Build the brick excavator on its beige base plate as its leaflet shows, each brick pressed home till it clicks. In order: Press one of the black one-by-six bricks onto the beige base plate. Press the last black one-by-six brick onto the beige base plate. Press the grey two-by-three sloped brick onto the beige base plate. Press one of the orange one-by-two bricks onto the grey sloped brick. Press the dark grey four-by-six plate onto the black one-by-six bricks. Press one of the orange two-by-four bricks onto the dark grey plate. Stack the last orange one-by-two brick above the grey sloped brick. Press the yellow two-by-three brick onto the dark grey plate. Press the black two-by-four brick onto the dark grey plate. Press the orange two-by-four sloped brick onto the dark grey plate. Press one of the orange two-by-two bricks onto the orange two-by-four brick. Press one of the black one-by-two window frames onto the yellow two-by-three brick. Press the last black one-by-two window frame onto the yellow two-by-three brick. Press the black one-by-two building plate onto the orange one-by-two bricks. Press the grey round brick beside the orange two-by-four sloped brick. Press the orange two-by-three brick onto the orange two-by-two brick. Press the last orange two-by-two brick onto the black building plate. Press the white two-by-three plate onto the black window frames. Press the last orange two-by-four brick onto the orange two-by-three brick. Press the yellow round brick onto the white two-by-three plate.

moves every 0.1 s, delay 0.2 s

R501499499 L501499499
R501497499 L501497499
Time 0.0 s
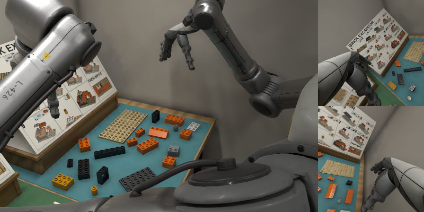C530 R514587471500600500432500573104t509490633i525612635m507613635r489613631e586604442 L438576387500600500568500427104t509510633i525388635m506387635r489387631e426574300

R501490499e499491500 L501491499e500492501
R500482499e500483500 L501483499e500484501
R501475499e499477500 L501475499e500478502
R501472499e497475501 L501472499e500476503
R501474499e498476501 L501473500e500476502
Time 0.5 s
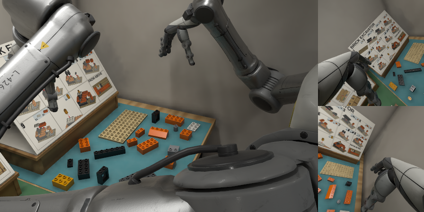C530 R514580471500600500432500573104t509490633i525612635m507613635r489613631e586597442 L438570387500600500568500427104t509510633i525388635m506387635r489387631e426568300

R501478499e499478500 L501477499e500478501
R501479500e500479500 L501479499e500480500
R501479499e500480500 L501480499e500481500
R501480499e500480500 L501480499e500481501
R501485499e502483498 L501484499e501484499
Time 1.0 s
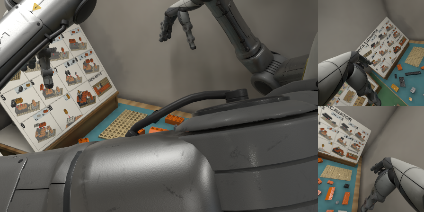C530 R514568471500600500432500573104t509490633i525612635m507613635r489613631e585585443 L438557387500600500568500427104t509510633i525388635m506387635r489387631e425556300

R501492499e502490498 L501491499e501491499
R500497499
hold
hold
hold
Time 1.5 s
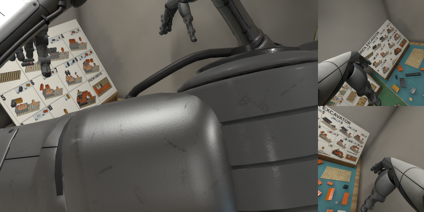C530 R514564471500600500432500573104t509490633i525612635m507613635r489613631e586581442 L438554387500600500568500427104t509510633i525388635m506387635r489387631e426552300

hold
B499507506
B497522519
R498498496 B495537531
B494544538
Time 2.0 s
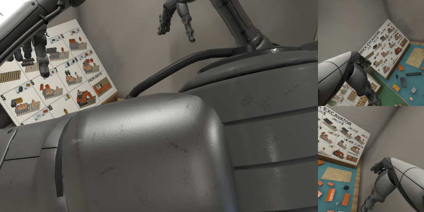C530 R509565469499600499430500572104t509490633i525612635m506613635r489613631e580581439 L436553382499600499570500428104t509510633i525388635m506387635r489387631e423552293

B494543538
B496534530
B498517515
hold
hold
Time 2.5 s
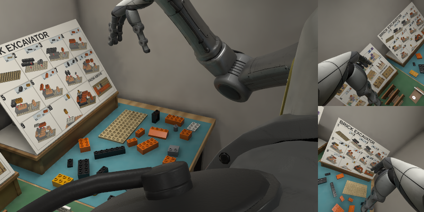C530 R477563442501600501423500563104t509490633i525612635m507613635r489613631e554581424 L414554347501600501577500437104t509510633i525388635m506387635r489387631e414552262

hold
hold
hold
hold
hold
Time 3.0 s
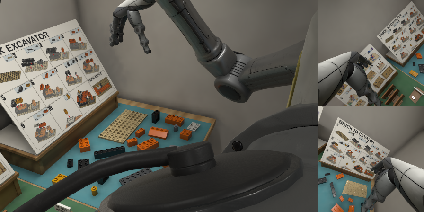C530 R479564443500600500423500563104t509490633i525612635m507613635r489613631e554581424 L415553349500600500577500437104t509510633i525388635m506387635r489387631e414552262

hold
hold
hold
Ri499500500m500496500
Ri497500500m499475496r499483501
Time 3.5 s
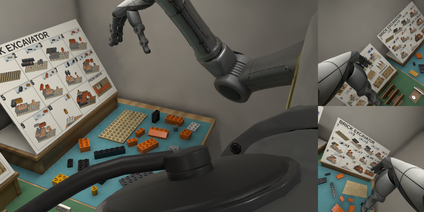C530 R479564444500600500423500563104t509490633i525612635m507613635r489613631e554581425 L415553350500600500577500437104t509510633i525388635m506387635r489387631e414552262

Ri494500500m499446477r499454491
Ri493500499m500444458r500434460
Rm501465454r501451443
Rm501487472r502479452
hold
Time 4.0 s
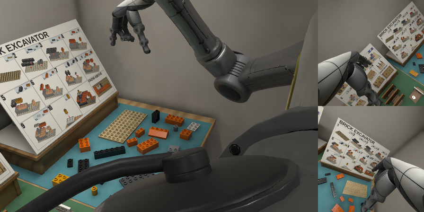C530 R479564444500600500423500563075t509490633i517612634m506550595r488545594e554581425 L415553350500600500577500437104t509510633i525388635m506387635r489387631e414552262

Rm500499494
hold
Rr500501500
hold
R501498499500501500500t501504501i500492502
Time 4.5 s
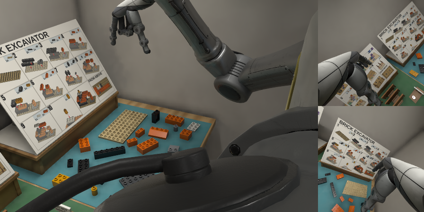C530 R479564444500600500423500563074t509490633i517612634m506547580r490543572e554581425 L415553350500600500577500437104t509510633i525388635m506387635r489387631e414552262

R500495498500503500500t501508501i499489502e501493505
R497493495500505500500t502510500i500487501e502487509
R493496491500509500500t502510500i500489500e502484511
R489503486500512500500t502510500i500490500e501484510
R485513481500515500500t502510500i500490500e499488507
R483523478500516501500t502511500i500489500e498490505
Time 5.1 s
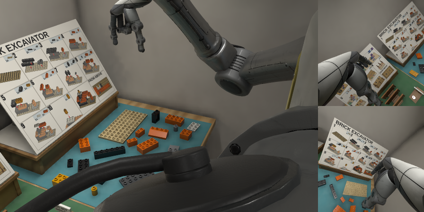C530 R477563441500600500430500571053t511502634i517596636m506547580r490544572e555575429 L416553350500600500577500437104t509510633i525388635m506387635r489387631e414552262

R482533479500516501500t502511500i500489500e499492504
R484542481500514500500t502510500i500489500e501493504
R487547484500512500500t502509500i500495500e503493504
R491548487500510501500t501508500i500496500e504498502
R493549490499508501500t500503500i501492499m500500499r500500499e502510496
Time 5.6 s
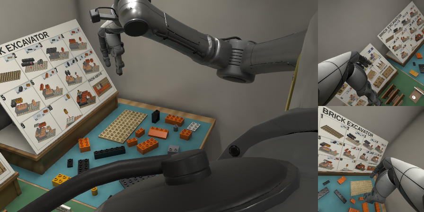C530 R467580431501600501452500588029t513518634i517579636m506547580r490544572e555570431 L415553350500600500577500437104t509510633i525388635m506387635r489387631e414552262

R495551492499506501500t500497500i500499500m501500500e500521489
R496551494500505501500t500499500i499500500m500500501e501525486
R497551495500505501500t500503500i499499500m500500501e502523486
R498551496500504500500t501516497i501486496m500500498r500500498
R499549497500503500500t500501500i500501500m500500499r500500501
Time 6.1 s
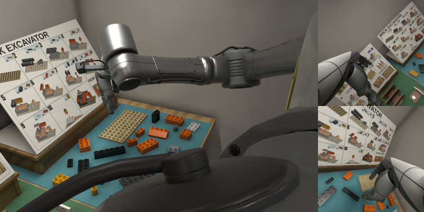C530 R463607427500600500465500594024t514521634i516576636m507547580r490544571e556579426 L415553350500600500577500437104t509510633i525388635m506387635r489387631e414551262

R500542498500502501500t500499501i500504501
R501534499t499494502i499508502m500500501
R501524499501501501500e501508495
R501516499t500499500
R501508500i500501500
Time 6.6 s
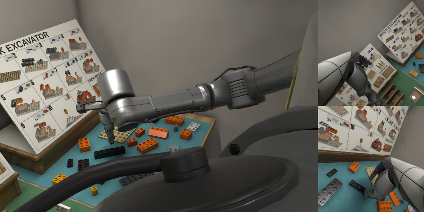C530 R463630426500600500469500595020t514525635i517576636m507547580r490544572e558588421 L415553350500600500577500437104t509510633i525388635m506387635r489387631e414552262

R501503500
R501501500
hold
hold
hold
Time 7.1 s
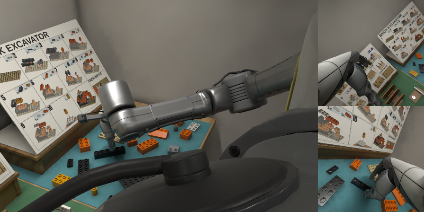C530 R463634426500600501469499595021t514524634i517577636m507547580r490544572e558589420 L415553350500600500577500437104t509510633i525388635m506387635r489387631e414552262

hold
hold
R502498499
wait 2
R500505497t500502500i499499500
R500511496499500500500t501505500i500495500
R500512497t501506500i500494500
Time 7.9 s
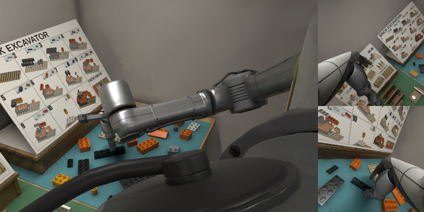C530 R463635425500600501469499595021t514525634i516576636m507547580r490544572e558589420 L415553350500600500577500437104t509510633i525388635m506387635r489387631e414552262

R501510498500500500500t501505500i500494500
R501507499t501505500i500494500
R501505500t501504500i501494500
Rt501504500i501494500
Rt501504500i501494500
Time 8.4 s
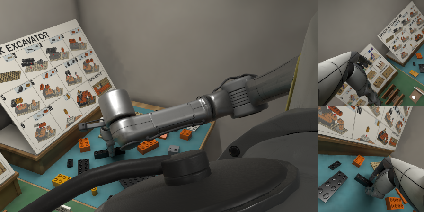C530 R463640425500600500469500595008t516533634i517568636m507547580r490544572e558591418 L415553350500600500577500437104t509510633i525388635m506387635r489387631e414552262

Rt501504500i500494500
Rt501506499i501493498r500500499
Rt502519493i503479491m500500498r500500497
Rt503532485i506468483m500500496
Rt504537482i507465481r500500497
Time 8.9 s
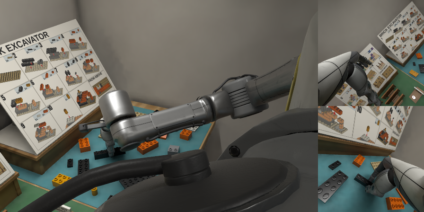C530 R463640425500600500469500595003t516536635i517562636m507547580r490544571e558592418 L415553350500600500577500437104t509510633i525388635m506387635r489387631e414552262

Rt504537482i507465481m500500497r500500497
R501498499t504536483m500500497r500500497
R501493499t504536483m500500497r500500497
R501486500t504536483m500500497r500500497
R501481503500497500500t504536483m500500497r500501497
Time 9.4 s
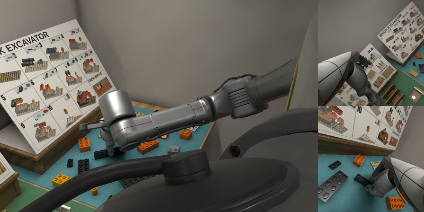C530 R463639425500600500469500595001t516537634i518562635m507547574r490544566e558591418 L415553350500600500577500437104t509510633i525388635m506387635r489387631e414552262

R502480506500493500500t504536483m500500497r500501497e504486512
R506482516499489500500t504536483m500500497r500501497e513481519
R510485527499485500500t504536483m500500497
R513489535499483499500t504536483m500501498r499501499
R514491538499483499500t504536483m500501498r499502499
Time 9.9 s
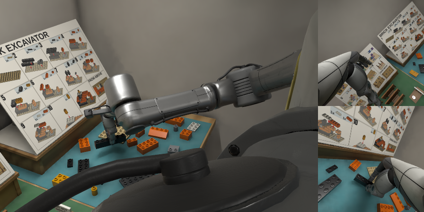C530 R465631431500600500455501589001t516537634i518562635m507547569r490545561e564584426 L415554349500600500577500437104t509510633i525388635m506387635r489387631e414552262

R514494540498484500500t504536483
R515496541498484500500t504536483
R515497541499483500500t504536483e523476515
R514499540499483500500t504536483
R514500540499483500500t504536483
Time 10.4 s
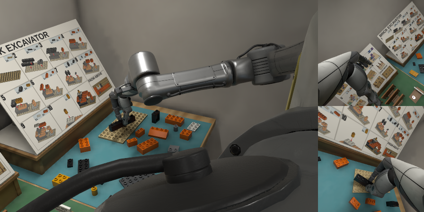C530 R472628452503600498430504571002t516537634i518562635m507548568r489547560e578572435 L415553350500600500577500437104t509510633i525388635m506387635r489387631e414552262

R513501539499483500500t504536483
R512503535499483500500t504536483
R511506530499484500500t504536483
R508510520500488500500t504536483
R504514509500493501500t504536483
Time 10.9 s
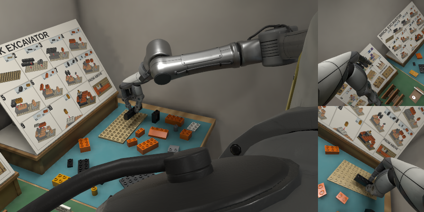C530 R479630472505600497411506546002t516537634i518562635m507548568r489547560e583562439 L416553350500600500577500437104t509510633i525388635m506387635r489387631e414552262

R501514502t504536483
R501511499500499500500t504536483
R501506499t504536483
Rt504536483
Rt504536483
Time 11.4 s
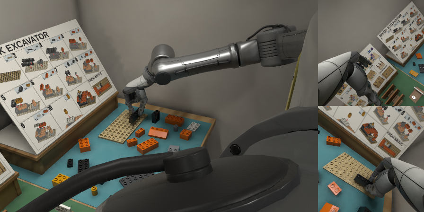C530 R480637474505600497408506539002t516537634i518562635m507548568r489547560e582564439 L416553350500600500577500437104t509510633i525388635m506387635r489387631e414552262

Rt504536483
Rt504536483
Rt504536483
Rt504536483
R500498498t504536483
Rt504536483
Rt504536483
R500499499t504536483
Rt504536483
Rt504536483
Rt504536483
Rt504536483
